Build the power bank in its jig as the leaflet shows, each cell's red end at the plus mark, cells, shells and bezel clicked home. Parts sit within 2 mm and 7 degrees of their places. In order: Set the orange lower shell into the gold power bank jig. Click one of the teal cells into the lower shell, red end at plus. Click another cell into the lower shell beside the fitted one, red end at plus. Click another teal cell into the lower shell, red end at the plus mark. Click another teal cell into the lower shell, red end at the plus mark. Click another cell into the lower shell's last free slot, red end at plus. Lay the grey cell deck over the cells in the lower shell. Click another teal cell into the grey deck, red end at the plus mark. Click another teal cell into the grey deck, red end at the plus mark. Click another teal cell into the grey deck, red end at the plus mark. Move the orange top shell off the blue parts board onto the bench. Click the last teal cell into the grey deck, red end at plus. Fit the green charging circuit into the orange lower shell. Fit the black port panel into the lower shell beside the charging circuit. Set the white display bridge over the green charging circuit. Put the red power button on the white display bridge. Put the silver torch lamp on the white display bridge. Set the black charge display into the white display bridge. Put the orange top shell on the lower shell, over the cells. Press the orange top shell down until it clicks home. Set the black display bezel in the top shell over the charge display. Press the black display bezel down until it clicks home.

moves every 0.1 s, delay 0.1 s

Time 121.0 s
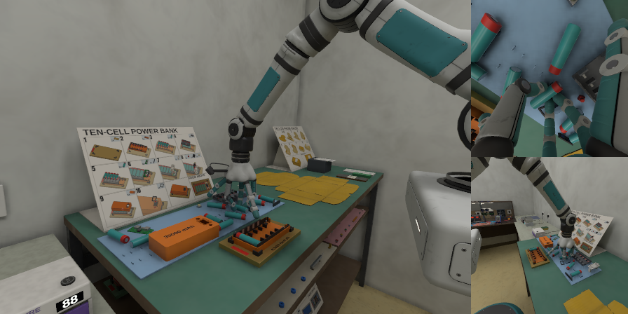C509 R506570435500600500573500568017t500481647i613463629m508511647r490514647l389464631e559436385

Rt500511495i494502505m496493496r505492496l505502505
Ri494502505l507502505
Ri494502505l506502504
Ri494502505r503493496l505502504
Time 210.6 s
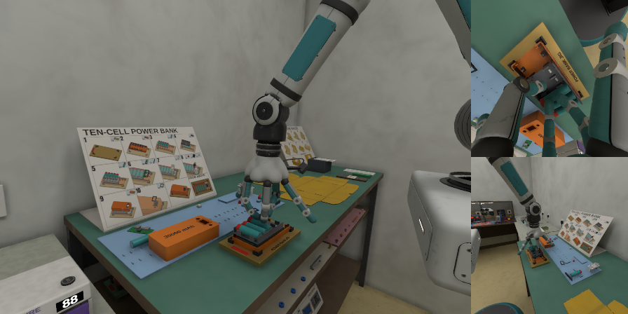C509 R520557389498600499435498424023t500478647i611464631m510515646r489517646l388464630e575415358

Rm503507504r488521508
Rm504508505r487521508
Rm505509505r486520508
Rr485520508
Rm507509505r484519508
Rm508509505
Rm509510505r483518508
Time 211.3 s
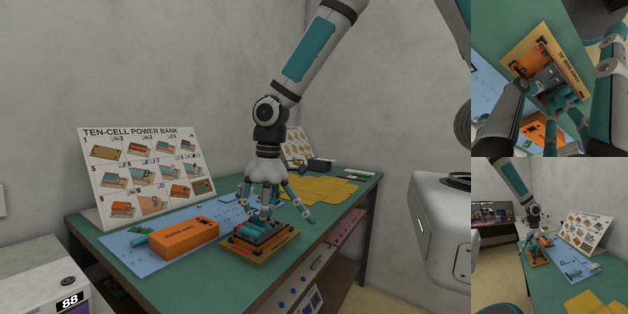C509 R520557389498600500435498424025t500478647i611464631m509517646r490518646l388464630e575415358

hold
Rm510510505r482518508
Rm511509505
Rm512509505r481518508
hold
Rm512509506r480518509
Rr480518509
Rm512509506
Rm511510506r480518508
Rm511510506
Rr480519508
hold
Rm510511506r480520508
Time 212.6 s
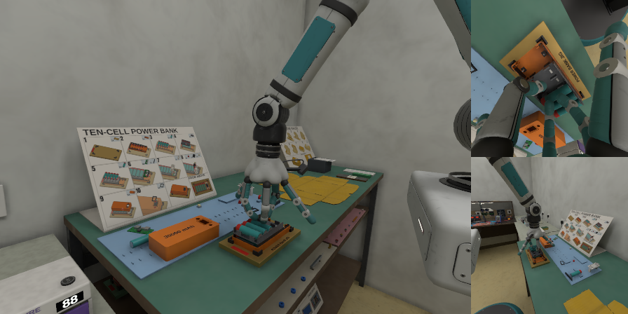C509 R520557389498600499435498424027t500478647i611464631m513517646r486517647l388464630e575415358

hold
Rm510512506
Rr481521508
hold
Rr482521508
hold
Rr483521508
Rm509511506
Rr484521508
Rr484521507
hold
Rr485520507
Rm508510505
Rm507509505r487518507
Rr487518506
Rr488518506
Rr488517506
Rm506509505r489517506
R503513499m507509505
R503503499r490517506
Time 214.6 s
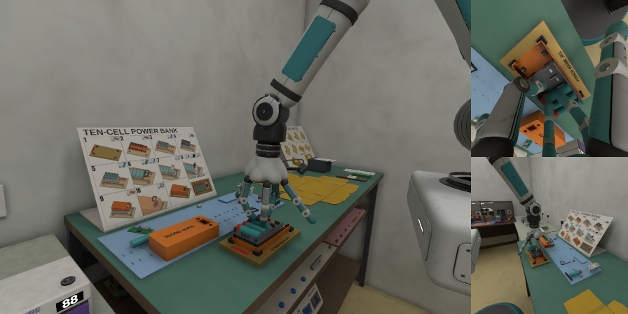C509 R520557389498600499435498424030t500478647i611464631m513518647r484519648l388464630e576415358

R504495503500506497500m507509504
R504492514500520498500r493514504
R506492525499533499500m499499499r503497499
R508495531499541499500m495493496r509487495
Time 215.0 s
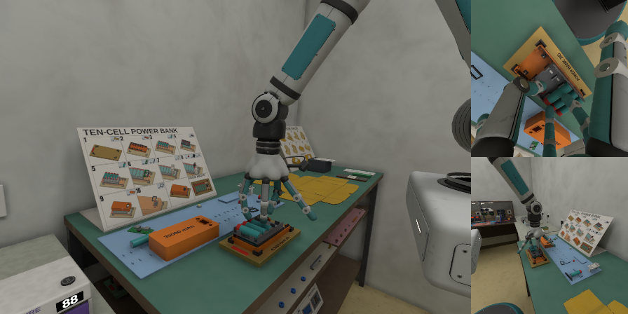C509 R521555393500600499421499438048t500478647i611464631m520527651r476534653l388464630e578415359

R508498533499545500500m494492496r510485494
R508500533499546501500i502499498
R508500533499546501500
R508500533499546501500m499499499
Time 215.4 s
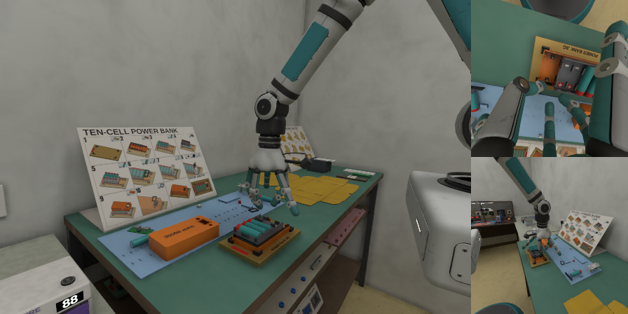C509 R524554407498600497400498500030t500478647i612464630m514519647r486520647l388464630e578416365

R509500533499546501500
R509500533500546501500
R508500532500546501500
R508500532500546502500
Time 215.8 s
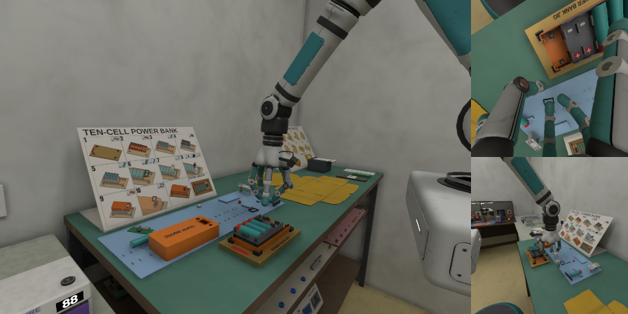C509 R528554423495600498429497570029t500478647i613463629m513518647r487519647l388464630e578418371

R508499532501546502500
R508499532501546501500
R508500532502545501500
R508500532502545501500
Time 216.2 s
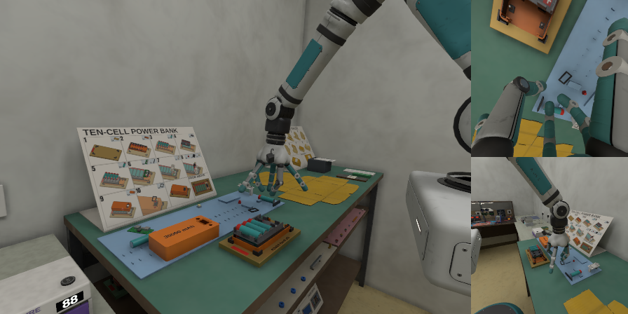C509 R531554437493600504489495599029t500478647i613463629m513518647r487519647l388464630e579420376

R507500532502546501500
R507500532502546501500
R507504530502544501500
R507514526502538501500
